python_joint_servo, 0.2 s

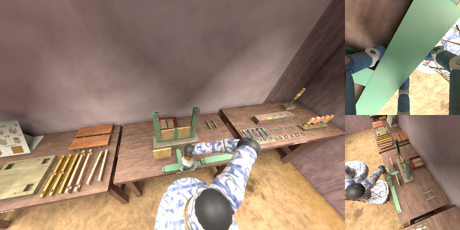R joints 61 91 53 121 68 -59 68, 385 -44 17, -1 -1 -100, -100 1 1, 52, tips 0 -35 147, 28 20 146, -27 19 146. Torso joints 592. Base. Head -10 43. Camera 21 136 942, 72 -13 -68, -18 -98 0
arm.servo_j([1.057, 1.583, 0.916, 2.117, 1.185, -1.038, 1.182])
arm.gripper.move(0.052)
arm.move_thumb(0.000, -0.035, 0.147)
arm.move_index(0.028, 0.020, 0.146)
arm.move_middle(-0.027, 0.019, 0.146)
torso.move(0.592)
base.move(0.000, 0.000, 0.000)
head.move(-0.178, 0.750)

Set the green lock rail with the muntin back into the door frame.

arm.servo_j([1.060, 1.567, 0.928, 2.130, 1.200, -1.043, 1.183])
arm.gripper.move(0.037)
arm.move_thumb(0.000, -0.028, 0.145)
arm.move_index(0.024, 0.014, 0.145)
arm.move_middle(-0.024, 0.014, 0.145)
